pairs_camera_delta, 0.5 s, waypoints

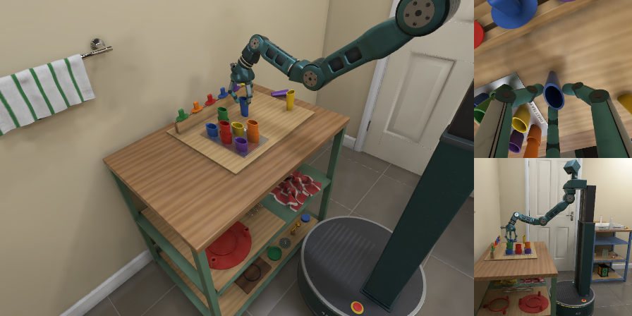R 30 -252 1201, 7 76 64, 99 0 -10, 37, tips 0 -26 153, 23 13 153, -23 13 152. Base. Camera 679, -6 -76 -65

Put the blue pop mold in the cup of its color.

position x=+0 y=+0 z=+0 grip=-20 thumb thumb_x=+0 thumb_y=+10 thumb_z=-3 index index_x=-13 index_y=-8 index_z=-5 middle middle_x=+12 middle_y=-7 middle_z=-5 | base forward=+0 left=+0 turn_left=+0.0
